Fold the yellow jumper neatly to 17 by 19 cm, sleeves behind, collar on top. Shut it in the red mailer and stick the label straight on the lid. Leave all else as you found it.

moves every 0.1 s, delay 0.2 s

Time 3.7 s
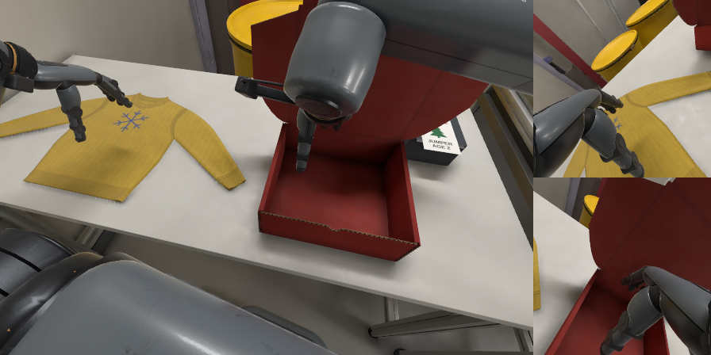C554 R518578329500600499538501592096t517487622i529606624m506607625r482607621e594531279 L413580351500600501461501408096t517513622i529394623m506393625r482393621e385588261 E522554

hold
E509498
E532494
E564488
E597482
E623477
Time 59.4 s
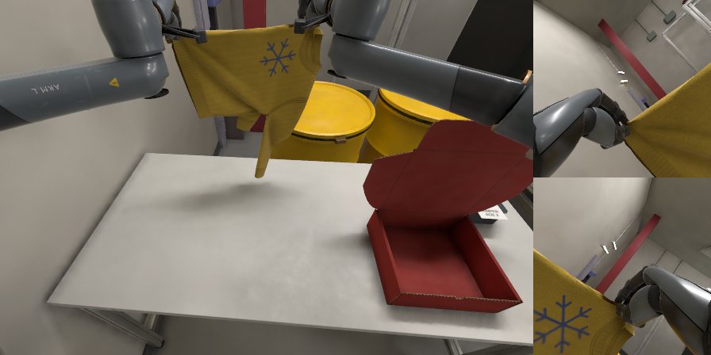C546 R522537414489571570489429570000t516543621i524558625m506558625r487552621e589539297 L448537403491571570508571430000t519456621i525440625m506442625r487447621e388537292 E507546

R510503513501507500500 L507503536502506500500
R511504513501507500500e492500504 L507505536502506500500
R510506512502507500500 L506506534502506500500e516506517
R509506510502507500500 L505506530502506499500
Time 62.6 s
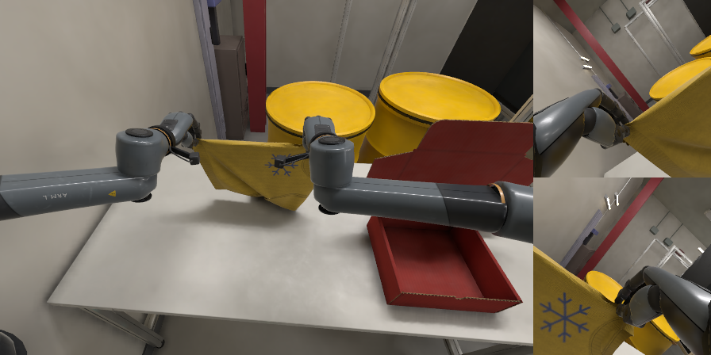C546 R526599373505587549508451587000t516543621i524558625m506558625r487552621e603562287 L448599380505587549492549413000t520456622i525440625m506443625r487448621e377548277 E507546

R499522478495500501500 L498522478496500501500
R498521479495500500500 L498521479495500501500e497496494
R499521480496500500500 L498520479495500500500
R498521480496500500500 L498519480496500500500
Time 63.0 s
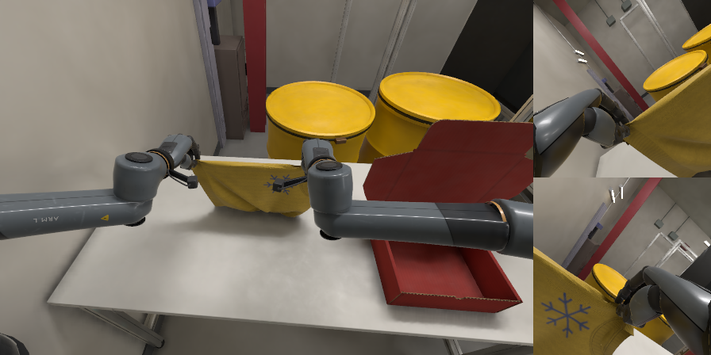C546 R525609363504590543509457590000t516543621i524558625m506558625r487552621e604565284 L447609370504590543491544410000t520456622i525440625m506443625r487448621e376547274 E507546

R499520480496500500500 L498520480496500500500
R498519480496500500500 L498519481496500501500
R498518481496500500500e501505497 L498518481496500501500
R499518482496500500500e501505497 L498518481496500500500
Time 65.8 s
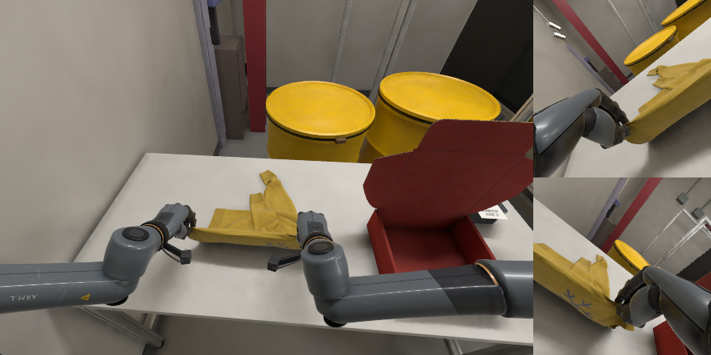C546 R522638332503597525509475596000t516543621i524558625m506558625r487552621e605578278 L444638339503597524491524403000t520456622i525440625m506443625r487448621e372557262 E507546

Le499521483
Le500524481
L499500500e502528478
Le504531475
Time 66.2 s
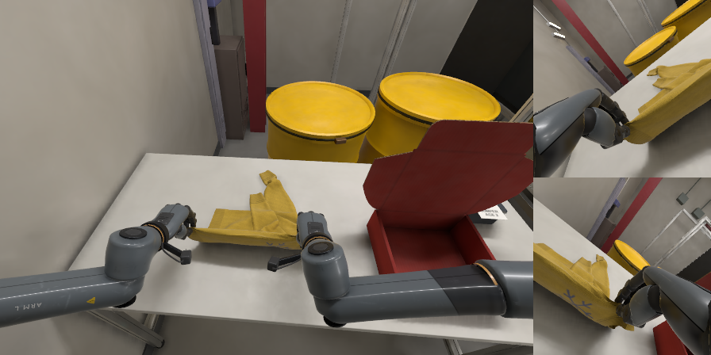C546 R522639332503597525509475596000t516543621i524558625m506558625r487552621e605579278 L444639339503597524491524403000t520456622i525440625m506443625r487448621e372566255 E507546

L499499500e508533475
Le511535475
Le514535475
L499500500e513528480
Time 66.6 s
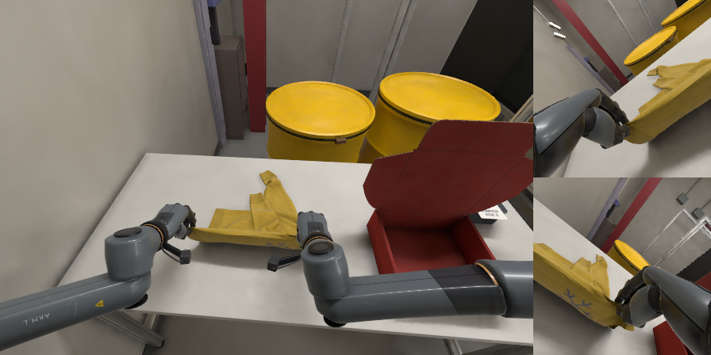C546 R522639332503597525509475596000t516543621i524558625m506558625r487552621e605579278 L444639339503597524491524403000t519456622i525440625m506443625r487448621e375580245 E507546

Le507513490
hold
hold
hold
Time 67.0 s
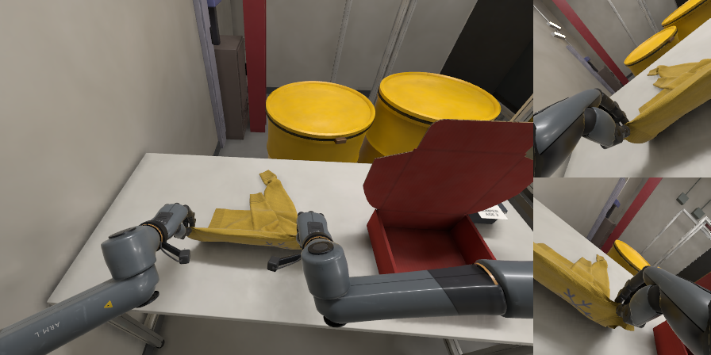C546 R522639332503597525509475596000t516543621i524558625m506558625r487552621e605578278 L444639339503597524491524403000t519456622i525440625m506443625r487448621e378587239 E507546

hold
L500500499
R500504497 L500504497
R500508493 L501508494
R501512490 L501511491
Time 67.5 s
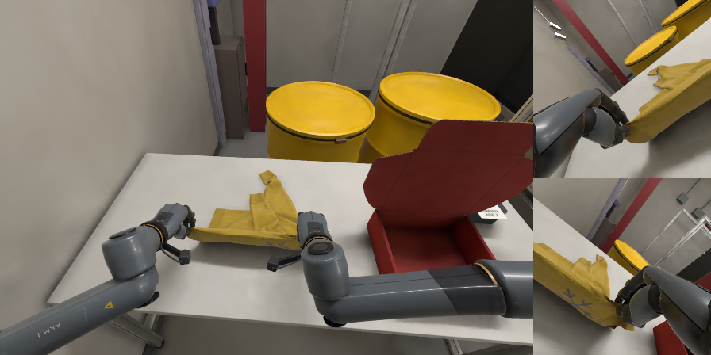C546 R522640332503597525509475596000t516543621i524558625m506558625r487552621e605579277 L444640339503597524491524403000t519456622i525440625m506443625r487448621e378587239 E507546

R501513489 L501512489
R500514489499501501500 L501514488
R500514488 L501515488500500501500
R500515487 L501515488
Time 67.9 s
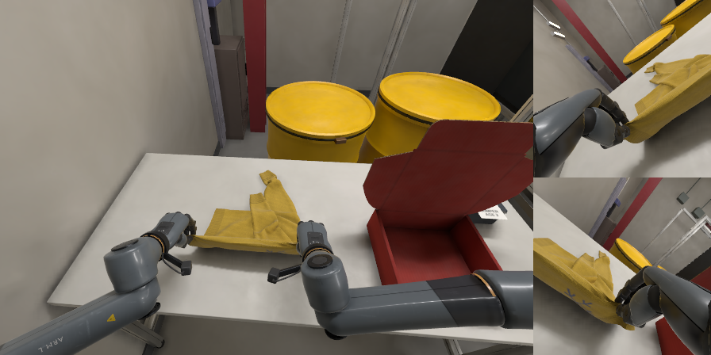C546 R522645327502597524510476596000t516543621i524558625m506558625r487552621e605582275 L445645334503597524490524404000t519456622i525440625m506443625r487448621e380589234 E507546

R500515488e499506497 L502515488
R500515488e499505498 L502515488
R501515488 L501514488
R500514489 L501514489
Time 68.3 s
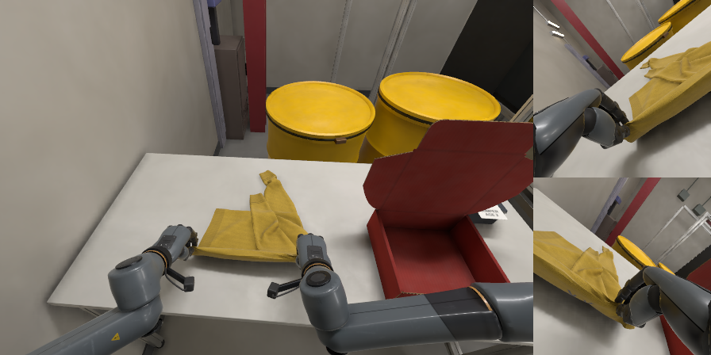C546 R522651322502597524510476597000t516543621i524558625m506558625r487552621e604585274 L445651329502597524490524403000t519456622i525440625m506443625r487448621e382592229 E507546

R500512490 L502513490
R500512490 L501512490
R500511491 L501510491
R501509492 L501509492
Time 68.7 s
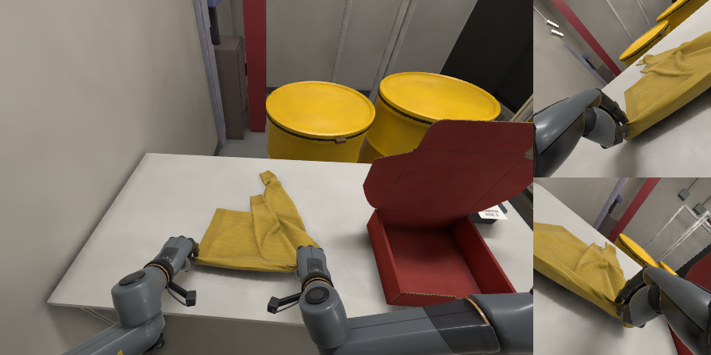C546 R522657317502597524510476597000t516543621i524558625m506558625r487552621e604589272 L446657325502597524490524403000t519456622i525440625m506443625r487448621e385594224 E507546

R501508493 L501508493
R500507494 L501507494
R500505495 L501505496
R500503497 L500503498
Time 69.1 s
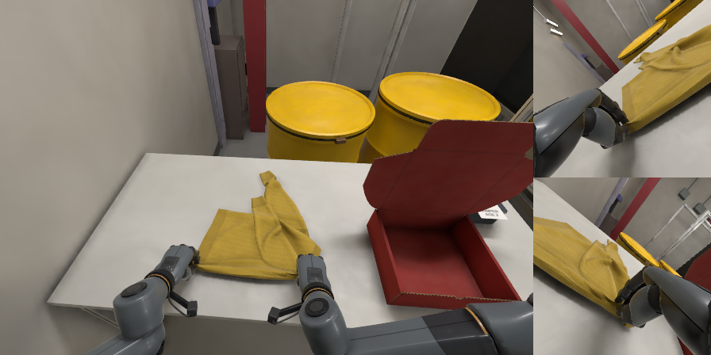C546 R522661314502597524510476597000t516543621i524558625m506558625r487552621e603591270 L446661322502597524490524403000t519456622i525440625m506443625r487448621e386595221 E507546

L500501499
hold
hold
B495500500
B483500500
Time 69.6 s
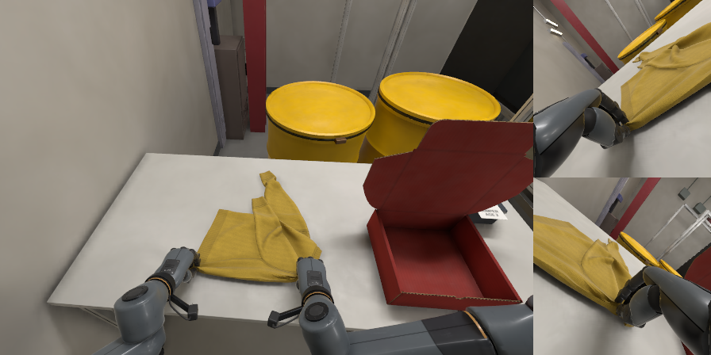C546 R522661314502597524510476597000t516543621i524558625m506558625r487552621e603591270 L447661321502597524490524403000t519456622i525440625m506443625r487448621e387595221 E507546

B469500500
B463500500
B467500501
B481500501
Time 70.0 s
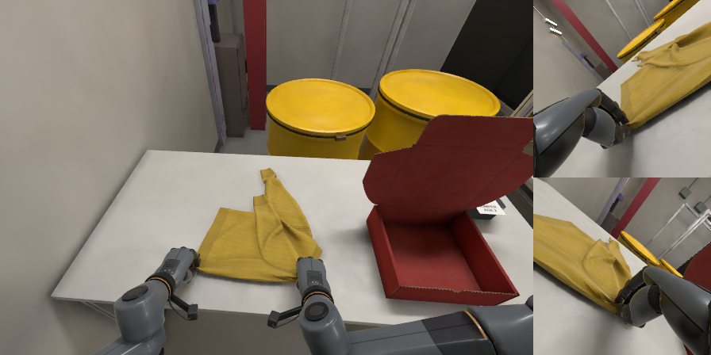C546 R522662313502597524510476597000t516544621i524558625m506558625r487552621e603591266 L447662320502597524490524403000t519456622i525440625m506443625r487448621e386595217 E507546

R501502505499500500500
hold
hold
hold
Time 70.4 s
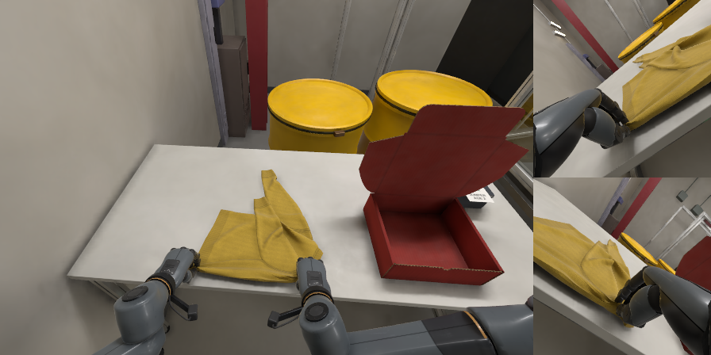C546 R522661314502597524510476597000t516544621i524558625m506558625r487552621e603591270 L447661321502597524490524404000t519456622i525440625m506443625r487448621e387595221 E507546

hold
hold
hold
hold
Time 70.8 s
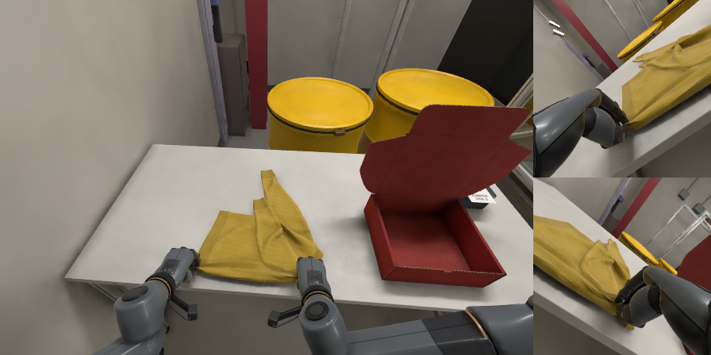C545 R522661314502597524510476597000t516544621i524558625m506558625r487552621e603591271 L447661321502597524490524404000t519456622i525440625m506443625r487448621e387595222 E507546

hold
hold
hold
hold
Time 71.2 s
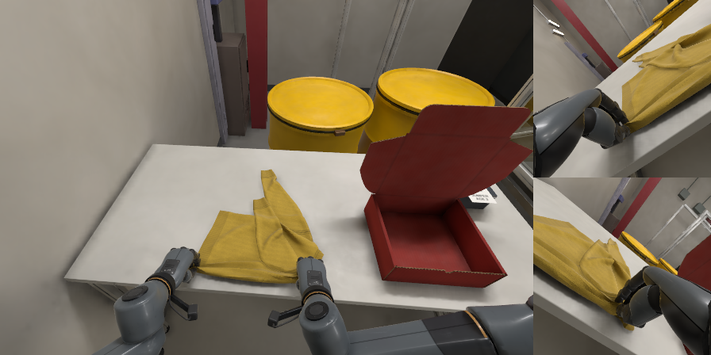C546 R522661314502597524510476597000t516544621i524557625m506558625r487552621e603591270 L447661321502597524490524403000t519456622i525440625m506443625r487448621e387595221 E507546

hold
Lt500481491i499516494m500507496r500499500
L500500499t499496498i499508497m500503498r500495500
Lt497507501i500502499m500499500r499493500
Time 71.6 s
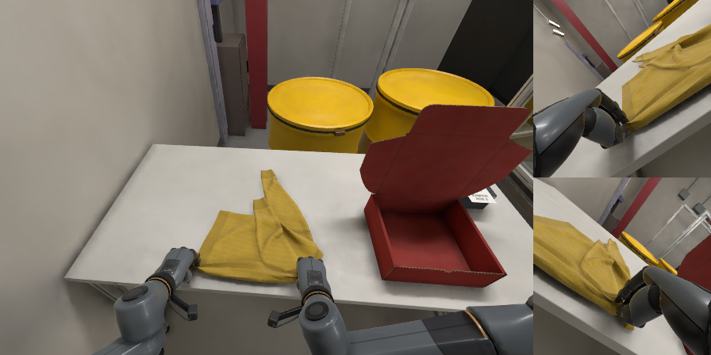C546 R522661313502597524510476597000t516544621i524557625m506558625r487552621e603591269 L447661321502597524490524403000t519456622i525440625m506443625r487448621e387595220 E507546

Lt497509502i500501500m500498500r499493500
Lt497509502
Lt499507501i500498500m500497500r500497500
Li500497500m500497500r500497500
